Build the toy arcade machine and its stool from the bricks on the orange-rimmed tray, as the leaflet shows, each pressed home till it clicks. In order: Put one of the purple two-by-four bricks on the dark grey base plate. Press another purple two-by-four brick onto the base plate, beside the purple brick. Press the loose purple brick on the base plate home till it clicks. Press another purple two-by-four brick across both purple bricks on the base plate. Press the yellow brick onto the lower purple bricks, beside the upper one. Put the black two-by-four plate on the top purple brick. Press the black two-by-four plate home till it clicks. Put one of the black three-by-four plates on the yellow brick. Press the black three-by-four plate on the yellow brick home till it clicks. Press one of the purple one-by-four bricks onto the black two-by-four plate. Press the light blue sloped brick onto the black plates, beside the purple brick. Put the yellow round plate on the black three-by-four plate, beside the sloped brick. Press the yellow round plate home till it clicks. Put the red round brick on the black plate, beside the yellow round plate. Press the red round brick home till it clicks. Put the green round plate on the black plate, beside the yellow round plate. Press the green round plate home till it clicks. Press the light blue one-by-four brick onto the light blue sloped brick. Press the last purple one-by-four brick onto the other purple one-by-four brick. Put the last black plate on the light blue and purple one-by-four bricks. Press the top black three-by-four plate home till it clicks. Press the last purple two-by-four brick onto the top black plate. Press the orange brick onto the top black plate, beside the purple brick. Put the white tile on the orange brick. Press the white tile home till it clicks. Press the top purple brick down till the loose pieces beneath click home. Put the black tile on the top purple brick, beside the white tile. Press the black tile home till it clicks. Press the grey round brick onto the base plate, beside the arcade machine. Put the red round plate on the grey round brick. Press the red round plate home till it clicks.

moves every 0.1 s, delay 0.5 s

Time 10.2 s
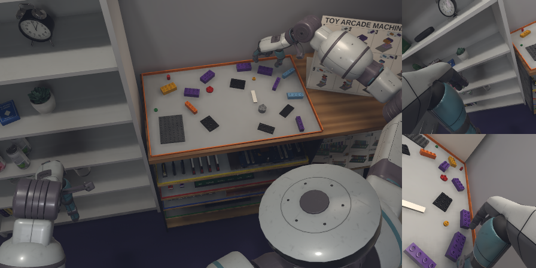C556 R569778529502598518404498527044t522514653i521602654m508554593e673741437 L408726355500600500547500412119t521514652i530370654m506370654e410730234

R500506500
hold
hold
hold
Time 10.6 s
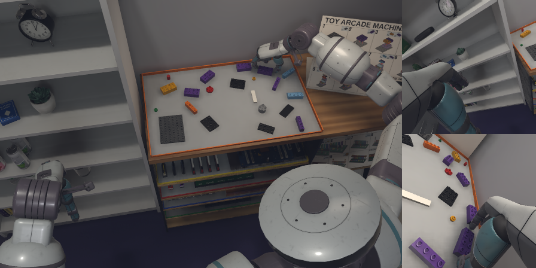C556 R569786529503598518404498526044t522514653i521602654m508554593e674743437 L408726355500600500547500412119t521514652i530370654m506370654e410730234

R501500501
R501496501t501502500i500498500
R501495501t501505500i500495500
R500496500t500508500i500491500
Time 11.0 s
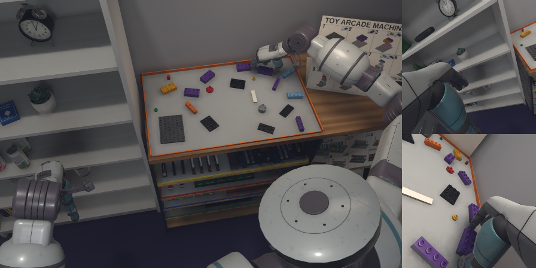C556 R569787529503598518404498527044t521514653i521602654m508554593e674743437 L407726355500600500547500412119t521514652i530370654m506370654e410730234

Rt500511500i501489500
Rt500510499i501490499m500500498
Rt502522497i503479497m500499496
Rt503533493i505468493
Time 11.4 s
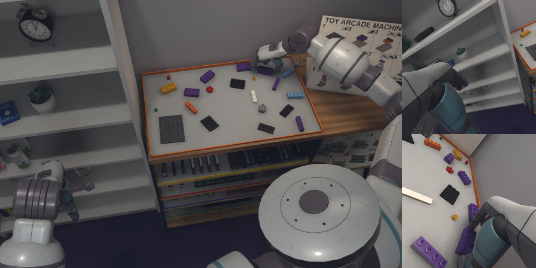C556 R569786529503598518404498527041t521516653i521600654m508554593e674743437 L407726355500600500547500412119t521514652i530370654m506370654e410730234

Rt503532493m500500496
Rt502534492i504466492m500500496
Rm500500496
Rt503533492m500500496
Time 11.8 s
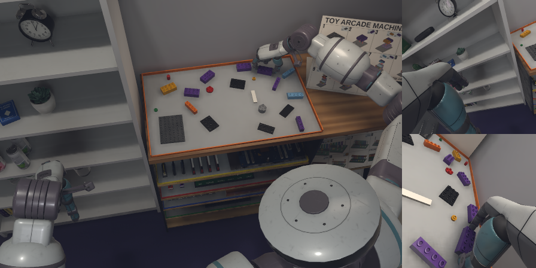C556 R569786529503598518404498526036t521519653i521597655m508554591e674743437 L407726355500600500547500412119t521514652i530370654m506370654e410730234

hold
R500495500m500500496
R500487500
R493481495501502500500t503533493m500500496
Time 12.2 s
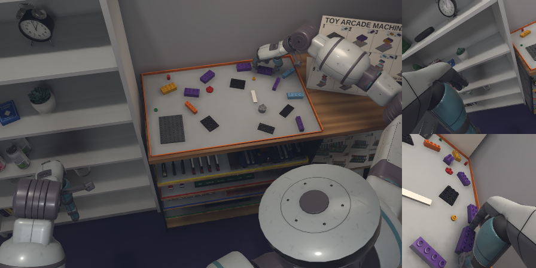C556 R569786529503598518404498526035t521520653i521597654m508554586e674743437 L407726355500600500547500412119t521514652i530370654m506370654e410730234

R480482486500507500500
R467488475500511500500m500501498e493491504
R458493469500514500500e491490505
R454495467501515500500m500502499
